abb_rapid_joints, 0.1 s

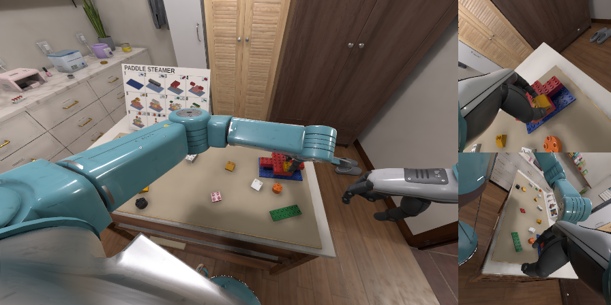R joints 78 58 -58 123 100 -73 -18, 399 -157 181, 0 0 -100, 17 99 0, 27, tips 15 18 124, 15 76 126, 6 44 74. L joints 84 7 -85 88 38 -99 97, 543 0 78, 0 0 -100, -93 -36 0, 15, tips 16 -25 124, 16 -65 125, 7 -45 63. Torso joints 281. Base. Head 27 47. Camera 149 36 496, 61 31 -73, 45 -89 0
T_ROB_R: MoveAbsJ [78.4,58.1,-58.3,123.4,100.1,-72.5,-18.0], vmax, fine, tool0;
T_ROB_R: g_MoveTo 26.8;
T_ROB_R: Set_thumb [15.2,18.2,123.9];
T_ROB_R: Set_index [15.3,76.2,125.5];
T_ROB_R: Set_middle [6.4,43.8,74.0];
T_ROB_L: MoveAbsJ [83.8,6.6,-84.9,88.1,38.4,-99.2,97.2], vmax, fine, tool0;
T_ROB_L: g_MoveTo 15.1;
T_ROB_L: Set_thumb [15.6,-25.0,124.0];
T_ROB_L: Set_index [15.5,-65.3,125.2];
T_ROB_L: Set_middle [6.6,-44.9,62.7];
Set_torso [281.4];
Set_base [0.0,0.0,0.0];
Set_head [26.7,46.8];

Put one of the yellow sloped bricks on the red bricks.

T_ROB_R: MoveAbsJ [78.4,57.9,-58.4,123.2,100.1,-72.6,-18.0], vmax, fine, tool0;
T_ROB_R: g_MoveTo 26.6;
T_ROB_R: Set_thumb [15.3,18.1,123.9];
T_ROB_R: Set_index [15.3,76.5,125.1];
T_ROB_R: Set_middle [6.4,43.7,73.2];
T_ROB_L: MoveAbsJ [83.5,6.9,-85.1,87.3,38.2,-98.2,96.7], vmax, fine, tool0;
T_ROB_L: g_MoveTo 0.5;
T_ROB_L: Set_thumb [17.5,-46.2,117.6];
T_ROB_L: Set_index [19.2,-43.9,117.4];
Set_base [-0.1,0.2,0.0];
Set_head [26.6,46.9];
